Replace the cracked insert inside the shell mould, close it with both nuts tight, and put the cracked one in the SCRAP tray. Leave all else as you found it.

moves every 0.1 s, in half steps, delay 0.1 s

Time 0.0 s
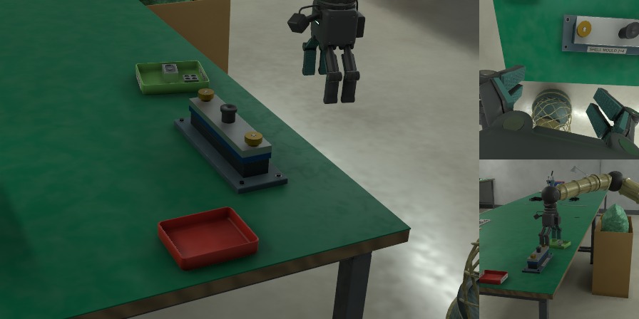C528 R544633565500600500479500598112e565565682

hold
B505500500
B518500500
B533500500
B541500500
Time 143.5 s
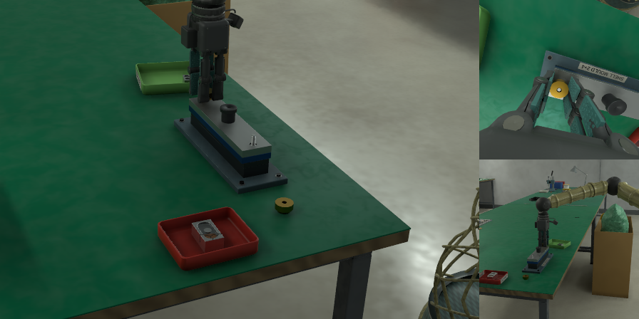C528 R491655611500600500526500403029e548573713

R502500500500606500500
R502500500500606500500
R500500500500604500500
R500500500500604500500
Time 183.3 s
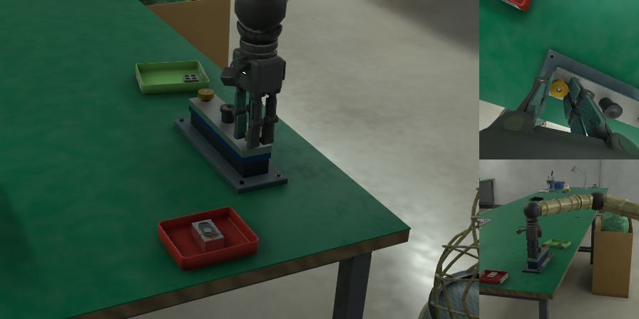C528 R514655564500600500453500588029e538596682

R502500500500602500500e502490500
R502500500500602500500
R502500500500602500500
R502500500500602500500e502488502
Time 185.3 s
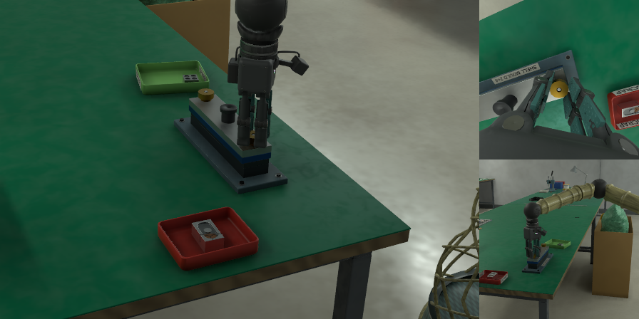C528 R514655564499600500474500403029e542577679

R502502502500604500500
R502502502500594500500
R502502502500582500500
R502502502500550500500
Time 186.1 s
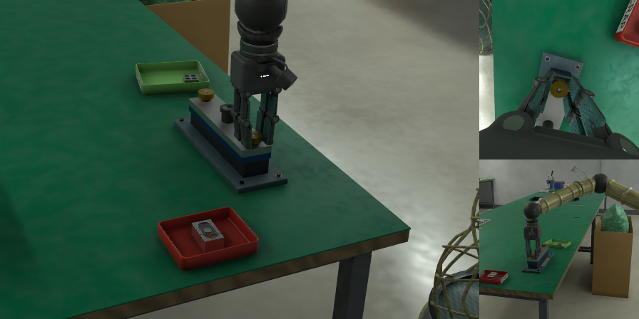C528 R514655564500600500409500459029e544569677

hold
hold
R500498500
R500498498500498500500
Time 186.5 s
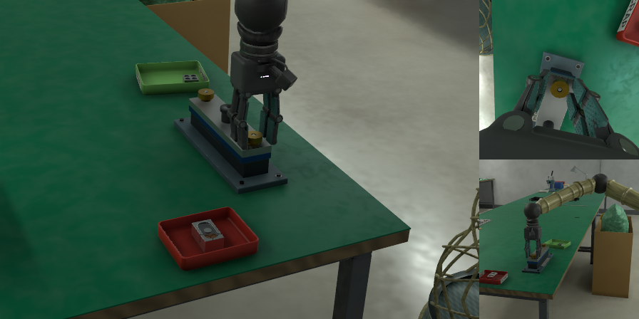C528 R514656565500600500409500459043e544569677

R500498498500474500500e494514504
R500500500500444500500
R500502502500420500500
R502500500500404500500
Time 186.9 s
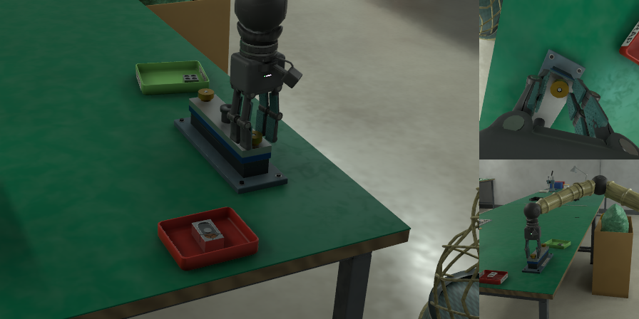C528 R514655565500600500430500429043e543572678

R502500498500398500500
R500500498500396500500
R500498500500394500500e491534509
R502500500500394500500
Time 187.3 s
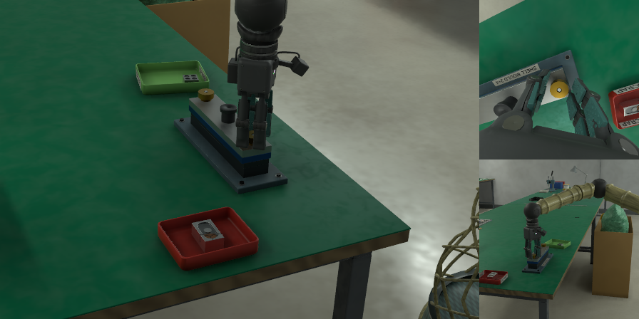C528 R514655564500600500501500400043e541578679

R500502500500396500500
R500500500500396500500
R500500500500396500500
R500498500500396500500
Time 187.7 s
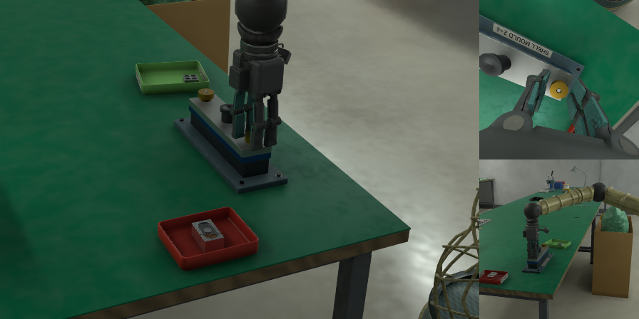C528 R514655565500600500564500424043e540582680

R500500500500396500500
R500500500500394500500e494526502
R500500500500394500500
R502500500500398500500
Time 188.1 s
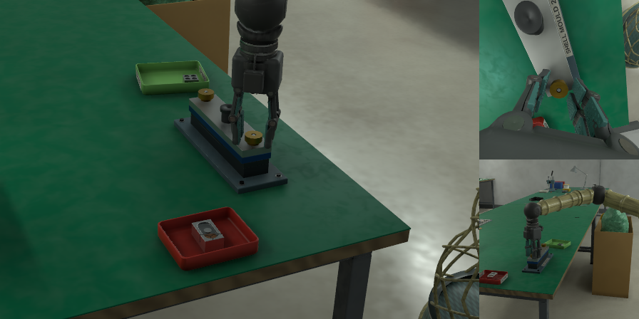C528 R514655565500600500600500502043e539588681

R502500498500400500500
R500500498500400500500
R500500498500400500500
R502500500500400500500e496522500
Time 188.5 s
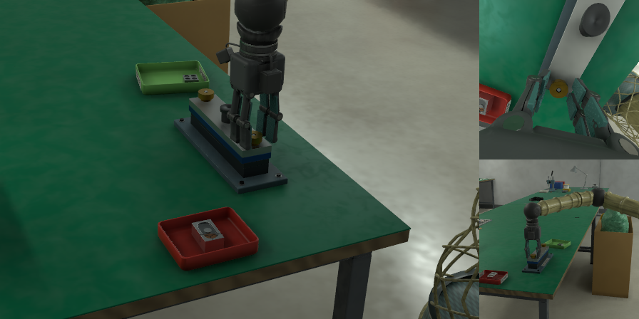C528 R514655564500600500577500563043e539590681

R502500500500400500500
R500500500500400500500
R500498500500400500500
R500500500500400500500
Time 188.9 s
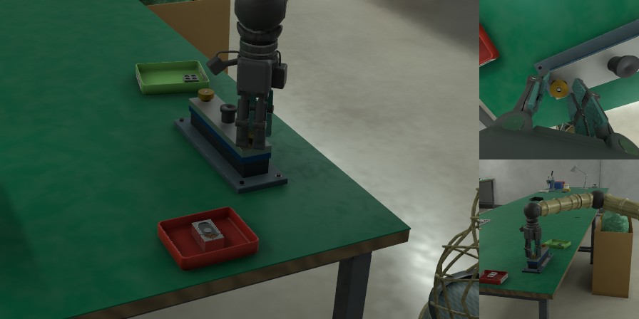C528 R514655564500600500513500599043e538593682

R500502500500400500500
R500500500500404500500e498514498
R502498500500414500500
R500500500500432500500
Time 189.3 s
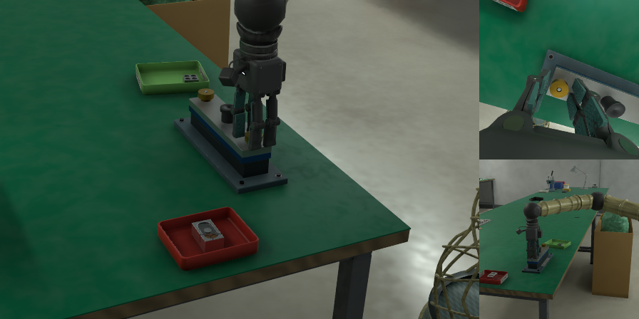C528 R514655564500600500443500582043e538596682

R500500500500464502500
hold
R502500498500498500500
R500500498500500500460
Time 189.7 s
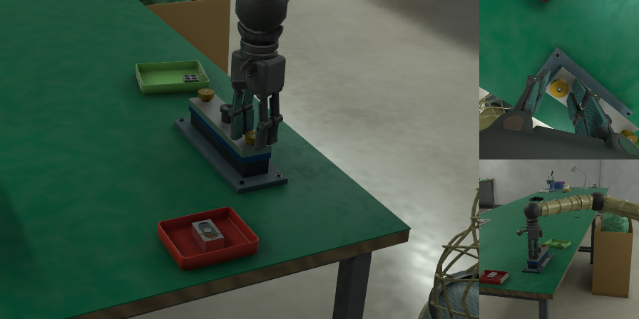C528 R514655564500600500425500567043e538596682

R500500500500500500460
R500498500500500500462
hold
R502500500500510500500
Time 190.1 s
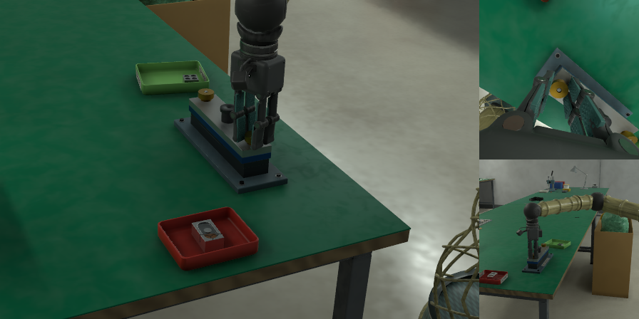C528 R514656564500600500425500566029e538597682

R502500500500538500500
R502500500500564500500e500498500
R502500500500584500500
R502500500500598500500
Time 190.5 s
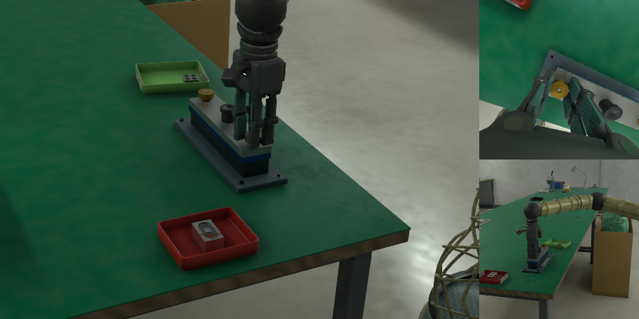C528 R514656564500600500451500587029e538596682

R502500500500602500500
R502500500500600498500e502490502
R502500500500600498500
R502500500500600500500e502490502
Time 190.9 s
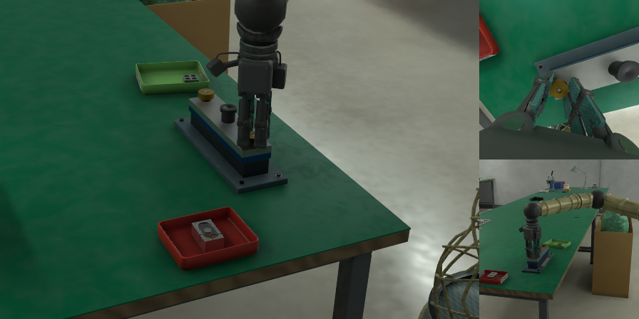C528 R514656564500600500525500597029e538593681

R502500500500600500500
R502500500500600500500
R502500500500600500500
R502500500500600500500e502490500
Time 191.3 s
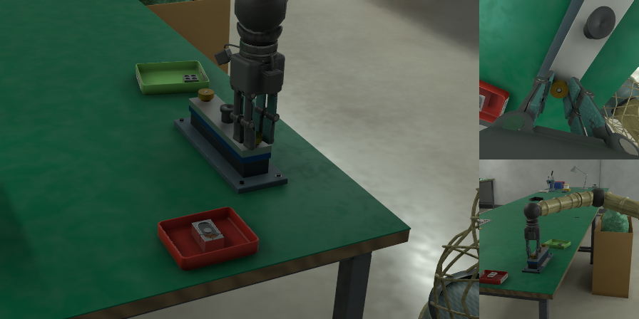C528 R514656564500600500584500554029e539590681

R502500500500602500500
R502500500500602500500
R502500500500604500500
R502500500500606500500
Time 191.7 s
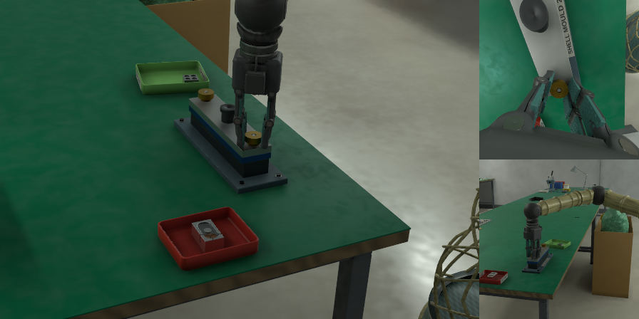C528 R514656564500600500598500480029e539587681

R502500500500606500500e502488498
R502500500500604500500
R502500500500604500500
R502500500500604500500
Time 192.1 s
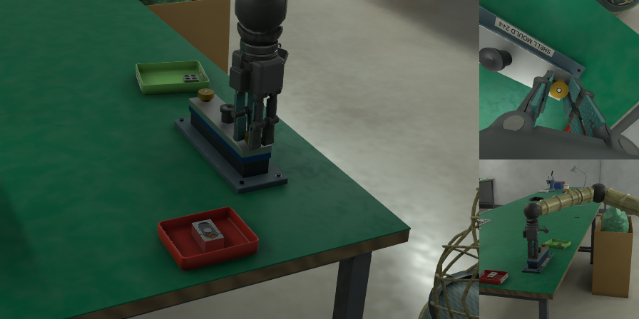C528 R514656564500600500545500411029e540582680

R500500500500606500500
R500500500500606500500
R500500502500606500500
R500500500500604500500e508478495
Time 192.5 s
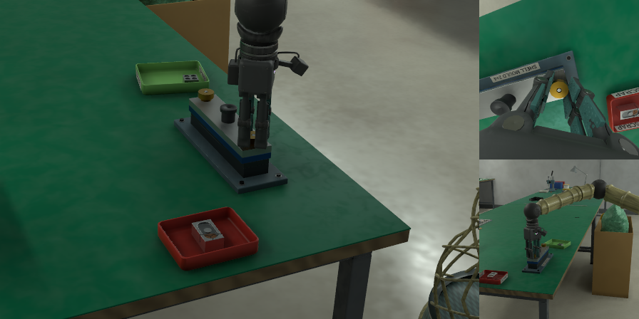C528 R514656564500600500468500405029e542576679

R502500500500604500500
R502500500500596500500
R502500500500584500500
R500500502500556500500
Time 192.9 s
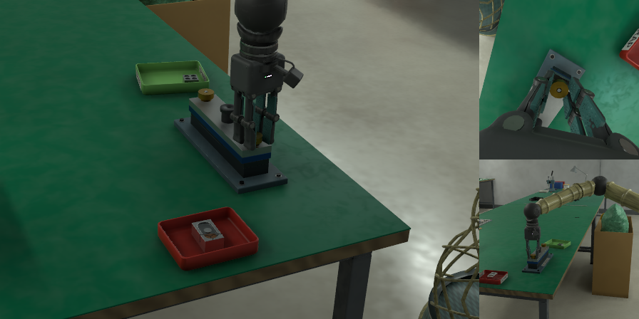C528 R514656564500600500414500450029e544571677

R500500502500524500500
hold
hold
R502500500500500500514
